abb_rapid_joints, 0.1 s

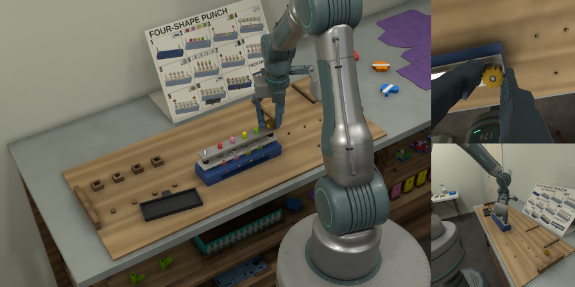R joints 25 23 115 0 42 -168, 461 -203 113, 0 0 -100, -61 -79 0, 28. Torso joints 191. Base. Camera -482 761 1174, 60 -47 -65, -64 -77 -4
MoveAbsJ [25.3,22.9,115.3,-0.1,41.7,-167.7], vmax, fine, tool0;
g_MoveTo 27.8;
Set_torso [190.7];
Set_base [0.0,0.0,0.0];

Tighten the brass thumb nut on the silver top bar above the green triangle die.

MoveAbsJ [25.0,22.4,116.1,-0.1,41.4,-142.4], vmax, fine, tool0;
g_MoveTo 0.0;
Set_base [0.1,-0.1,0.0];
